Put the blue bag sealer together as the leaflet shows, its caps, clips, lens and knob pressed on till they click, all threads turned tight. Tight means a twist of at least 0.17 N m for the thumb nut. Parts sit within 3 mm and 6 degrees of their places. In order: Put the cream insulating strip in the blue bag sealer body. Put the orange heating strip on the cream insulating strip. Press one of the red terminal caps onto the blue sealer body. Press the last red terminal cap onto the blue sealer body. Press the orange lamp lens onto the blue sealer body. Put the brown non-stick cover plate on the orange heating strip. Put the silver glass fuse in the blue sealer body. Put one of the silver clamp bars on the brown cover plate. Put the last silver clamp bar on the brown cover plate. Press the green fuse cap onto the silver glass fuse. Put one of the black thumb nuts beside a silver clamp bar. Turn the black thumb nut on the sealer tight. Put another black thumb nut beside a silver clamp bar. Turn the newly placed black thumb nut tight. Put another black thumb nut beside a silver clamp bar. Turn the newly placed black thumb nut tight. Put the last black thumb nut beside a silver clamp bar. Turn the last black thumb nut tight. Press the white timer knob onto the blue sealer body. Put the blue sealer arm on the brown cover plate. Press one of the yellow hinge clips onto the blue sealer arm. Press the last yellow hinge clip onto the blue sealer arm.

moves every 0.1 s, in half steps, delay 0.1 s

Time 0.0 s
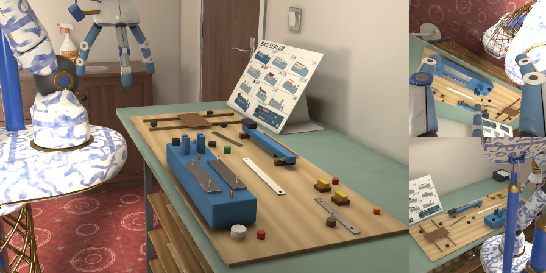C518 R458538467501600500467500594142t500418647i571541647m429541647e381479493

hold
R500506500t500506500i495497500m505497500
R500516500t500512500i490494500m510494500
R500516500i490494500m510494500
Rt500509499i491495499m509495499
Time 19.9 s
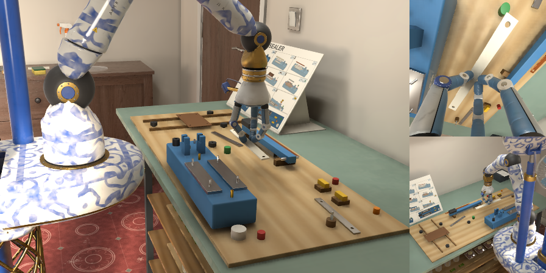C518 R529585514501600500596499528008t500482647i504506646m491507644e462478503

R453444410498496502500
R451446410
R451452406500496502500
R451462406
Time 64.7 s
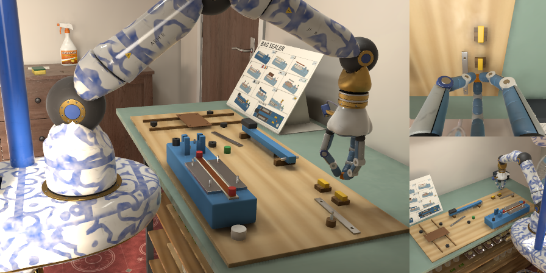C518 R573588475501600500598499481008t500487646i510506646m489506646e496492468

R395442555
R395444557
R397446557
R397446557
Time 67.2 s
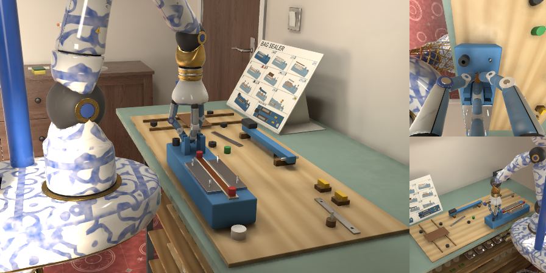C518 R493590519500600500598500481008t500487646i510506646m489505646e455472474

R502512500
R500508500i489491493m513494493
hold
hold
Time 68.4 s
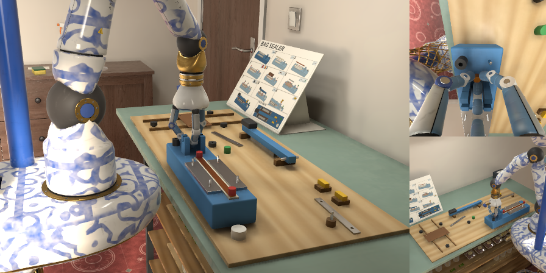C518 R493592519500600500598500481012t500485646i512505647m487507646e456472475

Ri503501500m498501500
Ri504503500m497502500
Ri503503500
Rt500499500
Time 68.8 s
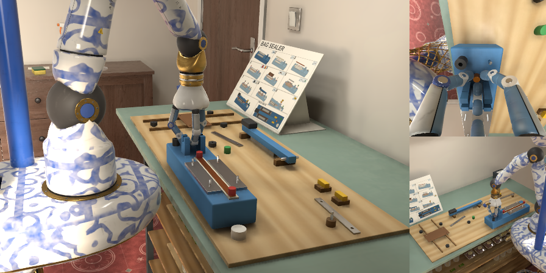C518 R493592519500600500598500481018t500482646i515507646m485508646e456472475

hold
hold
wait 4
R500492500
R500484500t500502500i497499500m502499500
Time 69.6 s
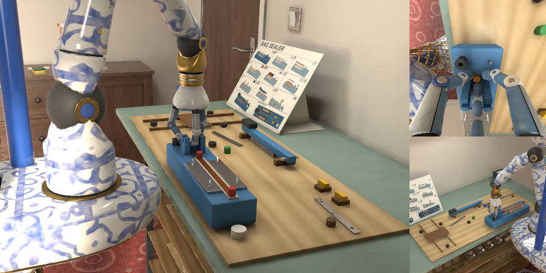C518 R493591519500600500598500481021t500482646i516509647m484509646e456472474

R498482500t500504500i496498500m504498500
R498486500i496498500
R498492500t500504500i496498500m504498500
Rt500504500i496498500m504498500
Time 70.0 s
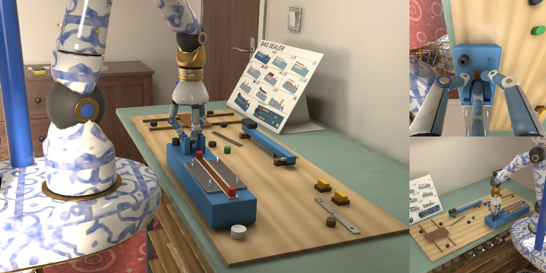C518 R493589519500600500598500481013t500486646i512507647m488507646e454471473

Rt500504500i496498500m504498500
Rt500504500i495497500m504498500
R500506500t500504500i495497500m504497500
R500512500t500504500i495497500m504497500
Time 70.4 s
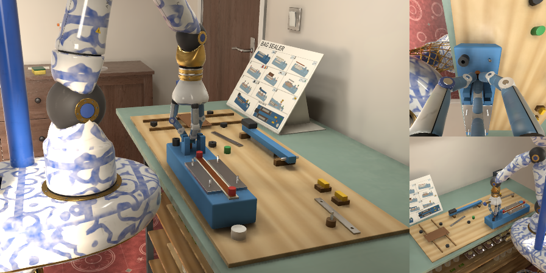C518 R492589519500600500598500481002t500490646i508504647m492505647e454471473

R500514500t500504501i496498500m504497500
R500512498t500505500m504498500
R498516500t500503498i494497497m505498497
R498520500t500513492i481489487m518490488
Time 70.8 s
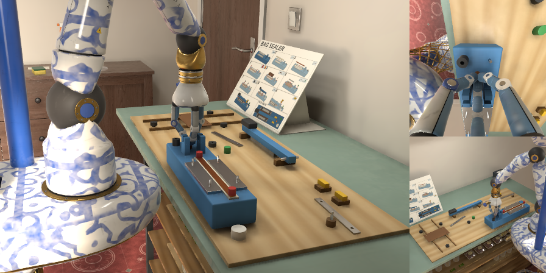C518 R493590519500600500598500481000t500492648i506504648m493504648e455472474

Rt500523484i470483474m529484475
Rt500527480i465480466m535481467
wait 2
R498506500
R498492500
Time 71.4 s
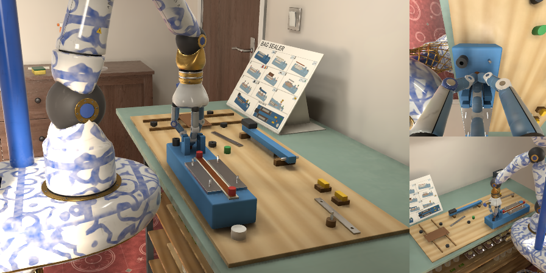C518 R493590519500600500598500481000t500493646i506503647m492503647e455472474

R498470500
R498446500
R498436498
R500442500
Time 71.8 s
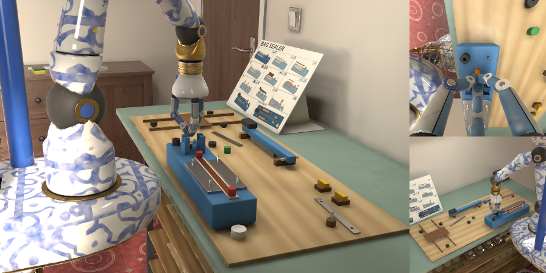C518 R492582519500600500598500481000t500495645i504504647m494503646e450470470

R502460500
R500482500
hold
hold
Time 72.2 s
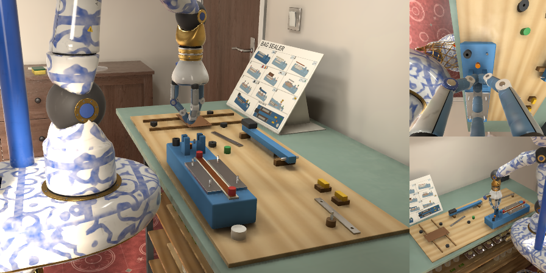C518 R492576519500600500598500481000t500495645i504504647m494503646e447470468

R500500500t500519486i472483475m528485476
Rt500513491i479487483m521489484
Rt500507495i486492490m513493491
Rt500500499i495497496m505498497 B500505500
Rt500499499i497499498m503500498 B500515500
Rm503500498 B499527500
Ri496499498 B499535500
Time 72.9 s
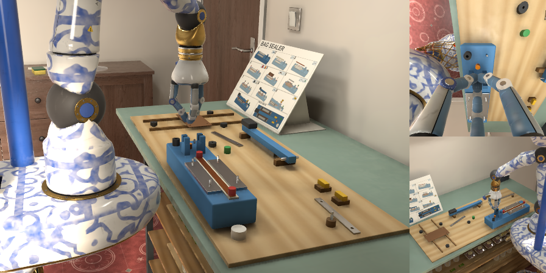C518 R491576523500600500598500481000t500492645i506504647m493503646e446470473

B499540500
Rt500496501i500501500m500502501 B499541500
Rt500499502i499501501m502501501 B498540500
Rt500500501 B499534500
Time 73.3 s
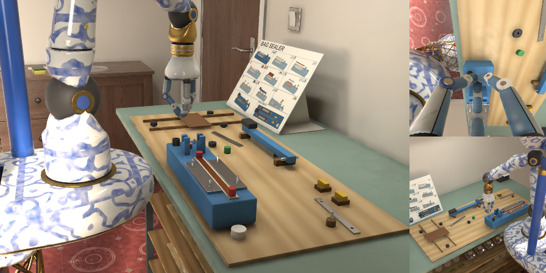C518 R485576538500600500598500481002t500490645i506504647m492504647e439470489

Ri498500500m503499500 B499526500
Rt500503500 B500515500
Rt500503500
Rt500503500m503499499
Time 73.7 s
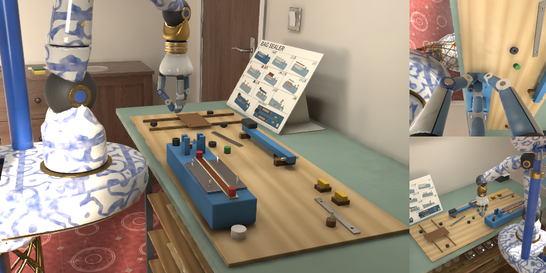C518 R482576547500600500598500481001t500491646i506505648m493505648e437470495

Rt500503498i492496496m508497496
Rt500514491i478488484m521489484
Rt500510495i484492490m515492490
Rt500502499i494497497m506497497
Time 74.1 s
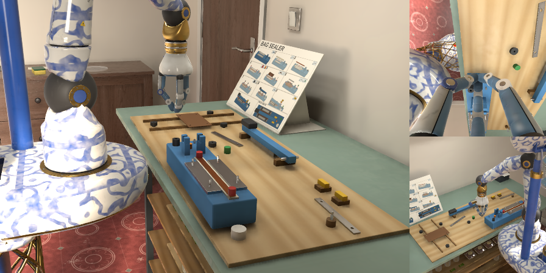C518 R482576547500600500598500481000t500494645i505504647m494504647e437470495

Rt500501500i495498498m504498498
Rt500501499i495498497
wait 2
R500496500i495498497
R500490500i496498497m504498497
R500484500t500488503i508505502m492505502
